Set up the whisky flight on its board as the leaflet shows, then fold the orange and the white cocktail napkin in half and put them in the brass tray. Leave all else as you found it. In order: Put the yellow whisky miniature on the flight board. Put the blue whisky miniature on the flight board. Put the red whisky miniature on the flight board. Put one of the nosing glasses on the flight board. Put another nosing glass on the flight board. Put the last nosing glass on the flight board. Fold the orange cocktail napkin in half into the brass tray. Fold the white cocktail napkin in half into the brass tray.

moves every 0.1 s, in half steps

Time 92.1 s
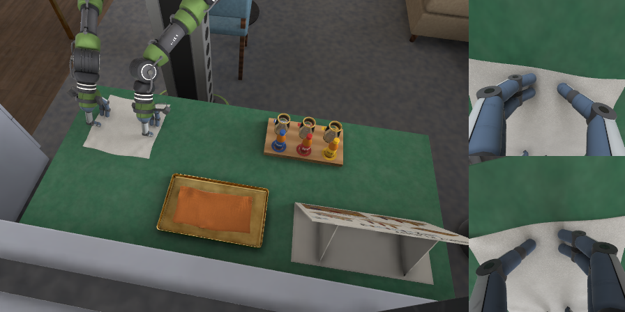C560 R375746428500600501526499597031t500475645i512524646m488524646e375656523 L425746417500600501484501401030t500524645i512477646m488476646e476656496

hold
Lt500501500
Rt500500501
Rt500503500i500496500m500496500 Lt500497501i500503501m500503501
Rt500504500 Lt500496501i500504501m500504501
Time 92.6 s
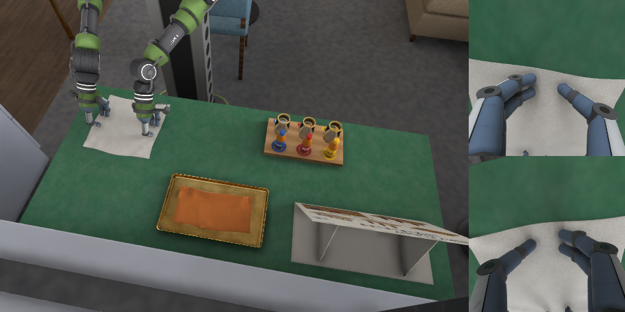C560 R375746427500600501526499597031t500476645i512524646m488524646e375656523 L425746417500600501484501401030t500524645i512477646m488477646e476656496

R502506503t500504500m500495500
Rt500504500i500495500m500495500 Lt500494500i500506500m500506500
Rt500504500m500495500 Lt500494499i500506499m500507499
Rt500504500i500496500m500495500 Lt500494499i500506499
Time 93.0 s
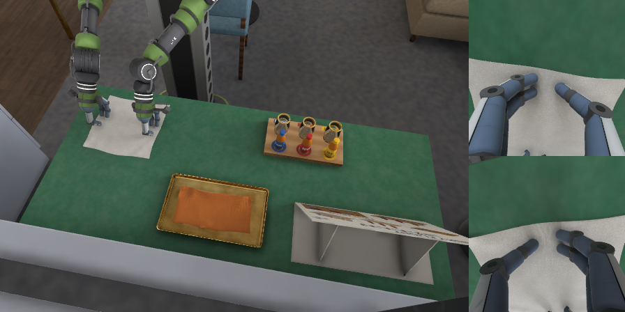C560 R376746428500600501526499597024t500480645i512521646m488521647e375656523 L424745417500600501484501401023t500520646i512479647m488480647e476656496

Rt500504500i500495500m500495500 Lt500494500i500506500m500506500
R498506501t500504500m500495500 Lm500506500
Rt500504500i500495500m500495500 Lt500495500i500505500
Rt500504500i500495500m500495500 Lt500495500i500506500m500501500
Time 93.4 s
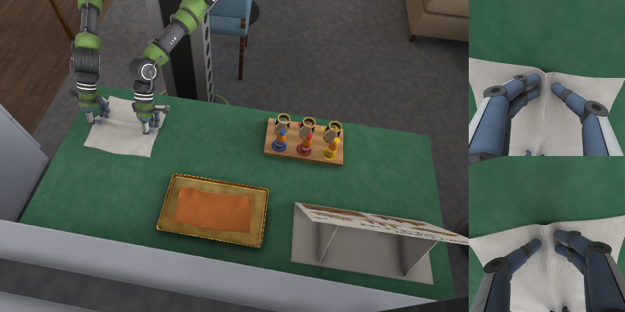C560 R376746428500600501526499597016t500484645i512518647m488518647e375656523 L424745417500600501484501401014t500514646i512483647m488484647e476656496

Rt500504500i500495500m500495500 Lt500495500i500501500
Rt500504500i500495500m500495500 Lt500495500
Rt500504500i500495500m500494500 Lt500495500
Rt500504500i500495500m500497500 Lt500495500
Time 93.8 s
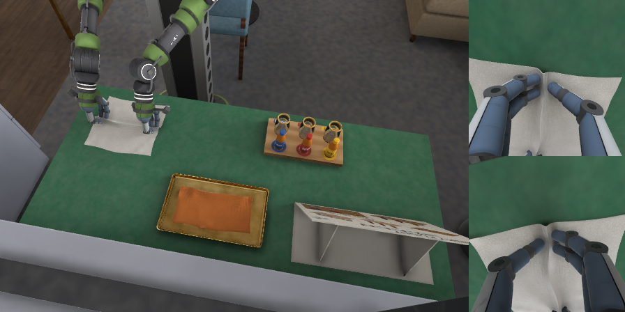C560 R375746428500600502526498597009t500489645i512515647m488515647e375656523 L424745417500600501484501401009t500509646i512483647m488483647e476656496

Rt500504500i500494500m500500499 Lt500495500
Rt500504500i500494500 Lt500495500
Rt500505500i500499500m500501500 Lt500498500m500502500
Rt500505500 Lt500495497i500506498m500506498
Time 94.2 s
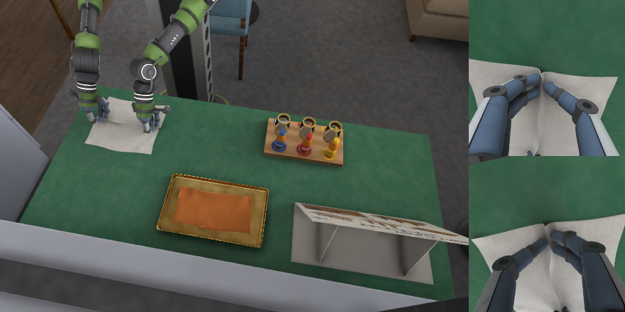C560 R375746428500600502526498597003t500493645i512513647m488514646e375656523 L424745417500600501484501401004t500504646i512483647m488483647e476656496

Rt500505500 Lt500491495i500510497m500510497
Rt500501499i500497499m500498499 Lt500489493i500512496m500512496
Rt500505497i500492498m500494498 Lt500490495
Rt500510494i500488496m500490496
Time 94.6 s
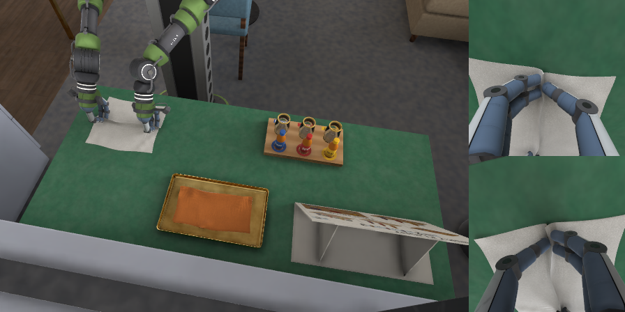C560 R375746428500600501526499597000t500497645i512513646m488514646e375656523 L425746417500600502484502401000t500502644i512485646m488486646e476656496

Rt500511494i500488496m500490497
R500502500 L502504499
R500500500 L502500499
R500494500 L502494499
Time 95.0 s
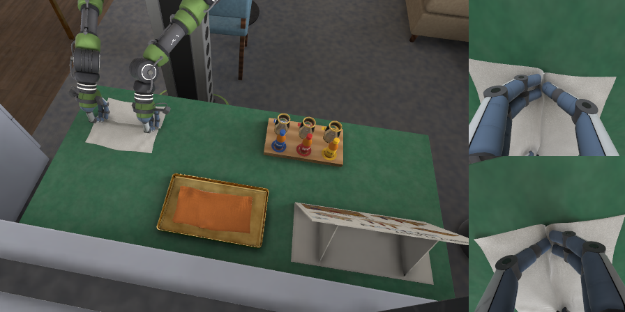C560 R375746428500600501526499597000t500498644i512511646m488512646e375656523 L425746417500600502484502401000t500502644i512485646m488486646e476656496

R499486503 L502486499
R497476504 L503476501
R498468505 L504470503
R496468505 L506470503
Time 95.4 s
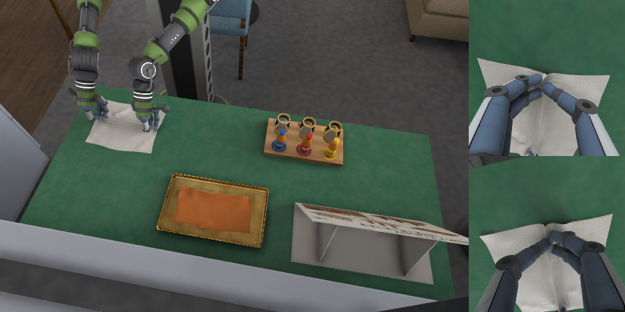C560 R375743427500600501526499597000t500498644i512510646m488512646e375656525 L425743417500600501484501401000t500502644i512486646m488487646e477656497

R495474503 L505474502
R497484502 L505484502
L504492500i500507498
hold
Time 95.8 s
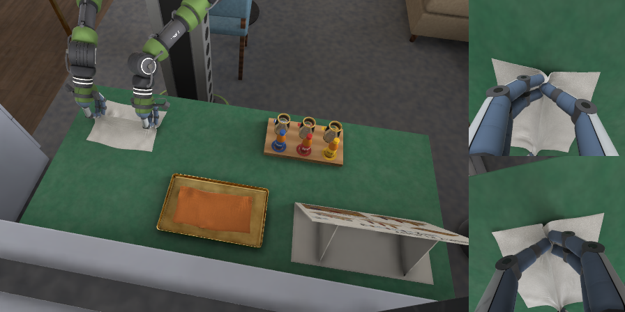C560 R375739428500600501526499597000t500498644i512510646m488512646e375656526 L425739417500600501484501401000t500500643i512488645m488488646e478656499

hold
hold
R499478503 L501478502
R501454502 L501454502
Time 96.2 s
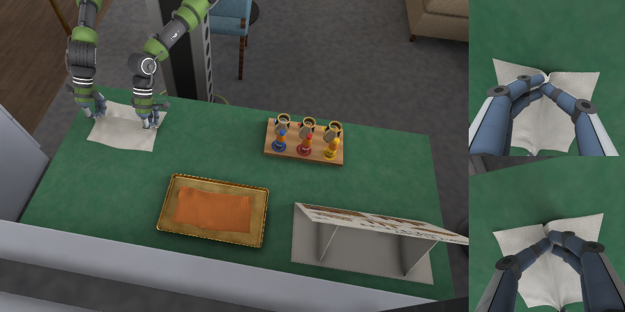C560 R375739428500600501526499597000t500498644i512510646m488512646e375656526 L425739417500600501484501401000t500500643i512488645m488488646e478656499

R501430502 L499430503
R503420501 L499420503
R503422501 L498422501
R503432498498500501500 L499430498498500501500
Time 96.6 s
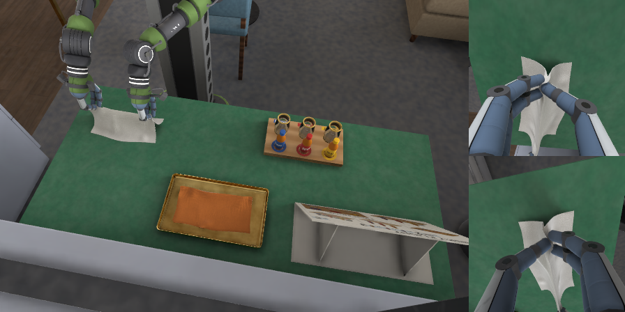C560 R375726427500600501526499597000t500498644i512510646m488511646e375656529 L425726417500600501484501401000t500500643i512488645m488488646e480656501

R504444491497500502500 L500444491
R504452479494500501500 L500452479494500501500
R505456456492500502500 L501458456491500500500
R506460433489500501500 L503460436488500502500
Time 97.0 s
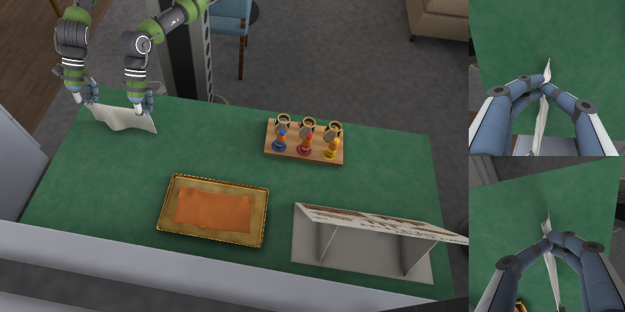C560 R376717424499600498526502597000t500498644i512510646m488511646e375656528 L425717413499600498484498401000t500500643i512488645m488488646e480656501

R507464407486500503500 L507464409487500501500
R509470389486500503500 L508470390485500502500
R511476380486500503500 L508478379485500502500
R509482376486500503500 L509482376485498502500
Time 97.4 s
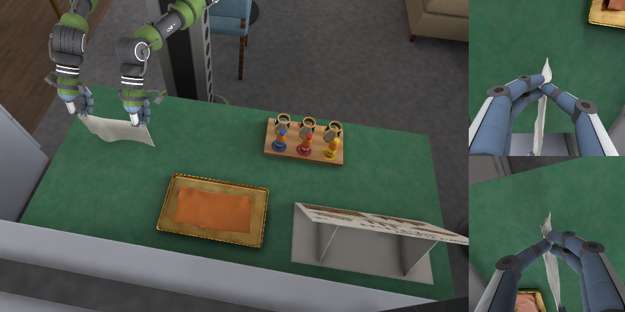C560 R377712406497599490526510596000t500498644i512510646m488511646e376656514 L426712395498599490484490402000t500500643i512488645m488488646e475655492

R509486376484498504500 L509486376485498502500
R507488377484498504500 L510488378485500502500
R508488383486500503500 L511490384485500502500
R508490392486500503500 L509490394486500503500
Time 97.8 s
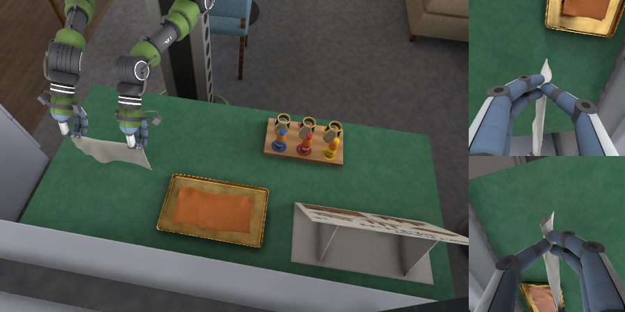C560 R378710383495598482525519595000t500498644i512510646m488511646e377651496 L427710373497598482485482403000t500500643i512488645m488488646e470652478

R507492414 L507492414488500502500
R504494438492500502500 L504494438
R502494467 L502496467
hold
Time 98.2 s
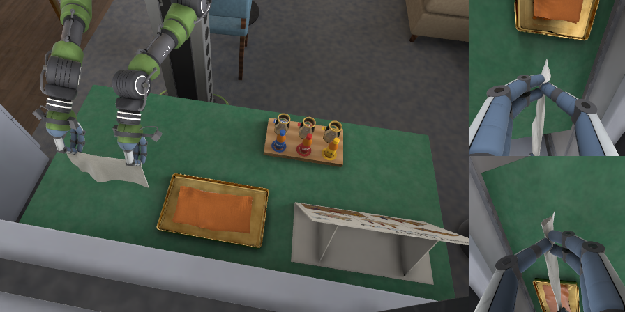C560 R379709371494597478525523594000t500498644i512510646m488511646e379647485 L428709361496597477485477404000t500500643i512488645m488488646e467648469

L501496502498500501500
hold
hold
hold
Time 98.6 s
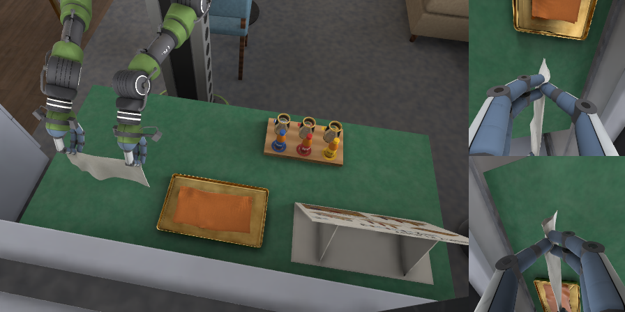C560 R379709370494597477525524594000t500498644i512510646m488511646e379647485 L428709360496597476485476404000t500500643i512488645m488488646e467648469

B500501500
B503507500
B507516500
B511527501
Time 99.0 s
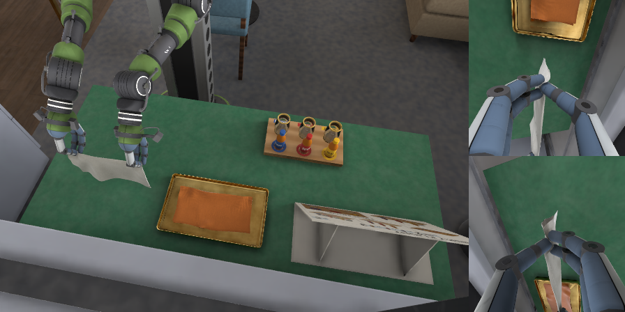C560 R380709369494597477525524594000t500498644i512510646m488511646e381647483 L429709359496597476485476404000t500500643i512488645m488488646e470648467

B514537502
B518546502
B521553502
B523558502
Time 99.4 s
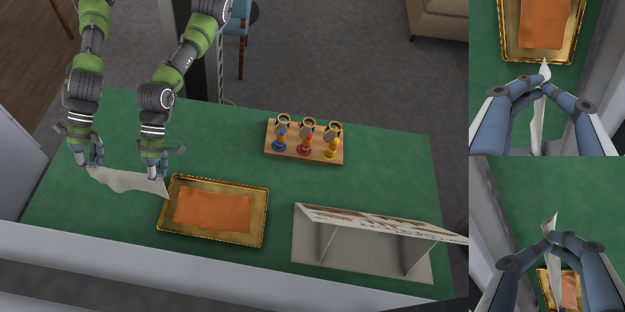C560 R399709357494597477524524594000t500498644i512510646m488511646e398646472 L448709347496597476486476404000t500500643i512488645m488488646e487648457

B524562502
B525564502
B526564502
B525563502
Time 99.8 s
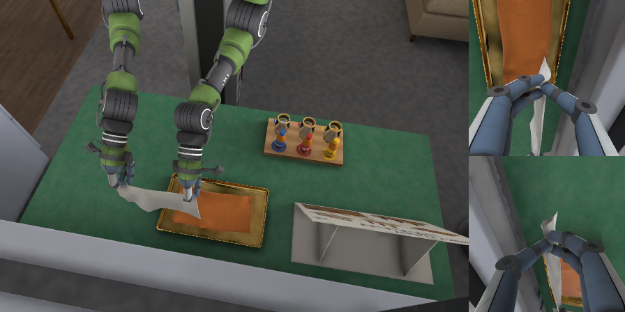C560 R424709342494597477524524594000t500498644i512510646m488511646e422647457 L473709332496597476486476404000t500500643i512488645m488488646e511648442

B523560502
B521555503
B519548502
B516540502
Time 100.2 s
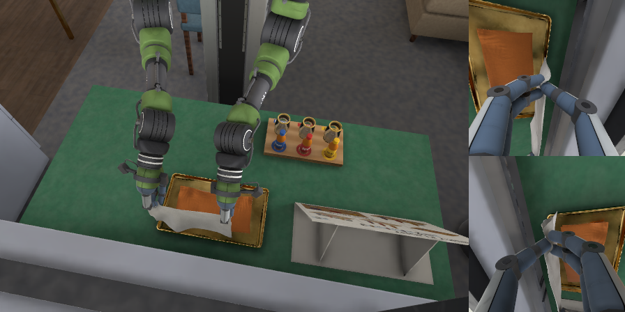C560 R447709327494597477523524594000t500498644i512510646m488511646e444647443 L496709318496597476487476404000t500500643i512488645m488488646e533648429

B512530501
B508520501
B504510500
hold
